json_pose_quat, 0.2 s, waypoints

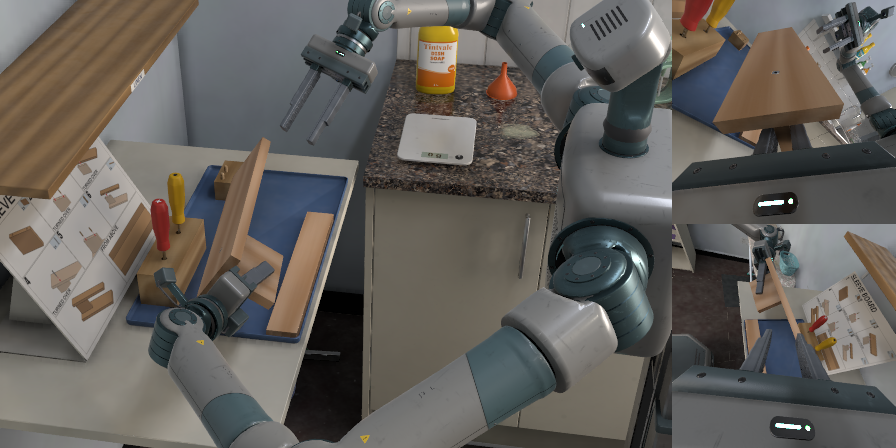R 584 -209 303, 37 67 -64, 93 -29 23, 45. L 594 35 161, -20 -95 -24, -56 -9 82, 18. Base. Camera 201 1258 1136, 17 -81 -56, -98 -21 0
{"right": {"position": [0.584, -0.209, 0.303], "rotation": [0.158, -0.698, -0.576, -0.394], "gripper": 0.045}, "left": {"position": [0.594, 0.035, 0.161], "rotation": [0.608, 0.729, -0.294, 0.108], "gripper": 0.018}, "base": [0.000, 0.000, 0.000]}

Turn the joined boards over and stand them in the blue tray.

{"right": {"position": [0.582, -0.198, 0.290], "rotation": [0.127, -0.624, -0.635, -0.436]}, "left": {"position": [0.592, 0.024, 0.171], "rotation": [0.652, 0.721, -0.229, 0.050], "gripper": 0.000}}
